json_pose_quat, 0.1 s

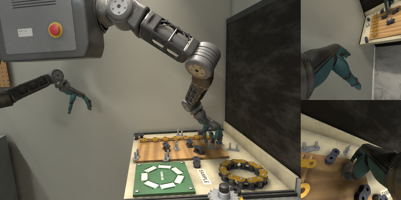R 300 -596 46, 0 0 -100, -31 -95 0, 29, tips 15 17 124, 15 78 125, 6 44 74, -10 40 66. L 352 121 209, -1 -1 -100, -71 71 0, 96, tips 15 12 123, 21 -106 124, 4 -106 125, -13 -107 122. Base. Camera -713 -439 456, 97 14 -18, 14 -99 -5
{"right": {"position": [0.300, -0.596, 0.046], "rotation": [0.002, -0.987, 0.158, 0.000], "gripper": 0.029, "thumb": [0.015, 0.017, 0.124], "index": [0.015, 0.078, 0.125], "middle": [0.006, 0.044, 0.074], "ring": [-0.010, 0.040, 0.066]}, "left": {"position": [0.352, 0.121, 0.209], "rotation": [0.005, 0.384, -0.923, 0.003], "gripper": 0.096, "thumb": [0.015, 0.012, 0.123], "index": [0.021, -0.106, 0.124], "middle": [0.004, -0.106, 0.125], "ring": [-0.013, -0.107, 0.122]}, "base": [0.000, 0.000, 0.000]}

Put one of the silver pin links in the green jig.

{"right": {"position": [0.299, -0.597, 0.043], "rotation": [0.002, -0.987, 0.159, 0.000], "gripper": 0.025, "thumb": [0.015, 0.022, 0.124], "index": [0.015, 0.074, 0.125], "middle": [0.006, 0.044, 0.073]}}
